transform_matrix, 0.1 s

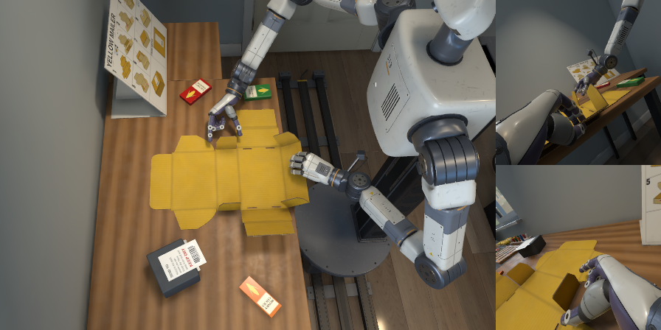R 523 -142 46, -14 83 -54, 99 16 -1, 59, tips 15 -4 125, 15 97 126, 6 44 75, -10 40 66, -21 39 60. L 287 -41 29, 47 -52 -72, -72 25 -65, 0, tips 16 -41 123, 22 -55 125, 4 -56 125, -13 -53 122, -28 -52 109. Camera 568 620 1256, -8 -47 -88, -100 8 5
right matrix: -0.081 0.987 -0.136 0.523 0.537 0.158 0.829 -0.142 0.840 -0.006 -0.543 0.046; gripper: 0.059; thumb: 0.015 -0.004 0.125; index: 0.015 0.097 0.126; middle: 0.006 0.044 0.075; ring: -0.010 0.040 0.066; little: -0.021 0.039 0.060
left matrix: -0.515 -0.718 0.468 0.287 -0.818 0.249 -0.518 -0.041 0.256 -0.650 -0.716 0.029; gripper: 0.000; thumb: 0.016 -0.041 0.123; index: 0.022 -0.055 0.125; middle: 0.004 -0.056 0.125; ring: -0.013 -0.053 0.122; little: -0.028 -0.052 0.109

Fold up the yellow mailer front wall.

right matrix: -0.080 0.988 -0.136 0.524 0.537 0.157 0.829 -0.142 0.840 -0.007 -0.543 0.044; index: 0.015 0.098 0.126
left matrix: -0.467 -0.813 0.348 0.294 -0.817 0.246 -0.522 -0.042 0.339 -0.528 -0.779 0.035; thumb: 0.020 -0.072 0.105; index: 0.020 -0.036 0.116; middle: 0.005 -0.043 0.119; ring: -0.012 -0.047 0.119; little: -0.028 -0.053 0.109
